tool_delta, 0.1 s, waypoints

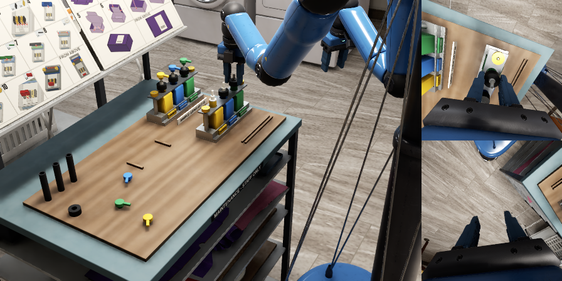R 387 776 1670, -6 99 15, -92 0 -40, 53. L 53 793 1619, 0 100 0, 91 0 -41, 32. Base. Camera 941, -2 54 84, 100 3 0

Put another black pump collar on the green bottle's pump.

R500500500 L499500500500500609490 B500500500
